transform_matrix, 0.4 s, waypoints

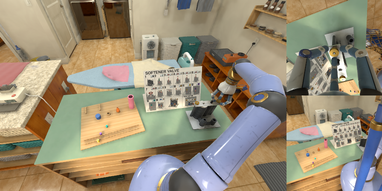R 477 -406 161, 0 1 -100, -69 72 1, 34, tips 0 -25 147, 22 13 147, -21 13 147. Base. Camera 20 140 750, 69 -9 -72, -13 -99 0
matrix: -0.722 -0.692 -0.004 0.477 -0.692 0.722 0.012 -0.406 -0.005 0.011 -1.000 0.161; gripper: 0.034; thumb: 0.000 -0.025 0.147; index: 0.022 0.013 0.147; middle: -0.021 0.013 0.147
base: 0.000 0.000 0.000

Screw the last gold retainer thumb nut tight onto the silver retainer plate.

matrix: -0.721 -0.693 -0.001 0.478 -0.693 0.721 0.012 -0.406 -0.007 0.009 -1.000 0.162; gripper: 0.024; thumb: 0.000 -0.020 0.147; index: 0.017 0.010 0.147; middle: -0.017 0.010 0.147
